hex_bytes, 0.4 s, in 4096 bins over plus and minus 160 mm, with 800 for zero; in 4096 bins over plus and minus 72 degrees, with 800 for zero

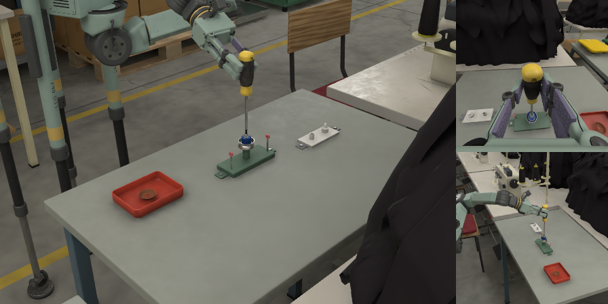R 23 479 1203, 55 43 -72, -79 -1 -61, 33. Base. Camera 725, -1 50 86, 100 2 0

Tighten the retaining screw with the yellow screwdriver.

86B8047D68017FA7FDFFF800800800
